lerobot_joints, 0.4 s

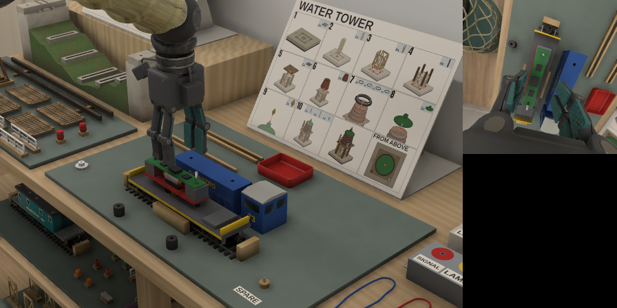R joints 142 0 44 92 -29 -62 120, 696 136 134, 1 0 -100, 93 37 1, 56. Torso joints 441. Camera 393 -1005 734, 29 84 -46, 94 -33 -1
{"j1.pos": 142.0, "j2.pos": 0.3, "j3.pos": 44.1, "j4.pos": 92.2, "j5.pos": -29.5, "j6.pos": -61.7, "j7.pos": 120.2, "grip.pos": 50, "t1.pos": 440.5}

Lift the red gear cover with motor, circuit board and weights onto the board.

{"j1.pos": 142.6, "j2.pos": 0.7, "j3.pos": 44.1, "j4.pos": 94.1, "j5.pos": -29.4, "j6.pos": -60.9, "j7.pos": 120.8, "grip.pos": 50, "t1.pos": 439.9}
